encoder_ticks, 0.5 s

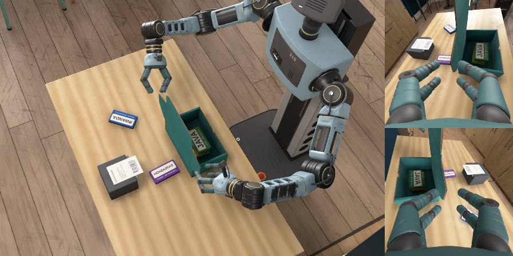R joints 47 31 -20 88 83 -82 37, 591 -132 185, 31 77 -56, 95 -25 18, 32, tips 19 -24 131, 19 24 131, -19 23 131, -19 -23 131. L joints 48 44 -17 77 96 -87 24, 590 255 185, 31 -77 -56, -95 -25 -18, 31, tips 19 24 131, 19 -24 131, -19 -24 131, -19 24 131. Torso joints 616. Base. Camera 947 763 1567, -25 -43 -87, -89 45 4
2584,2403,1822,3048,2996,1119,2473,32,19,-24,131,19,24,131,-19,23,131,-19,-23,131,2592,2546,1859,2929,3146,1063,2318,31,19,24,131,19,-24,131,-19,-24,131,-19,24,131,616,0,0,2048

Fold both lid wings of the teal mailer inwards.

2554,2358,1779,3059,2944,1177,2487,16,19,-17,131,19,15,131,-19,12,131,-19,-14,131,2531,2516,1840,3000,3106,1139,2350,14,19,14,131,19,-15,131,-19,-15,131,-19,14,131,616,0,0,2048
